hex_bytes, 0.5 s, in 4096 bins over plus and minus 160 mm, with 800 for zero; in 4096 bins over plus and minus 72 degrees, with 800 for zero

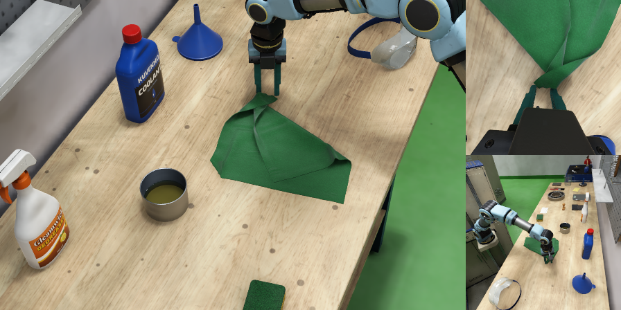R 30 1143 1191, 0 100 -1, -100 0 2, 29. Camera 1164, -3 75 66, 100 4 0

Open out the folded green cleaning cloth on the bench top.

8088047727FB7FC806A27
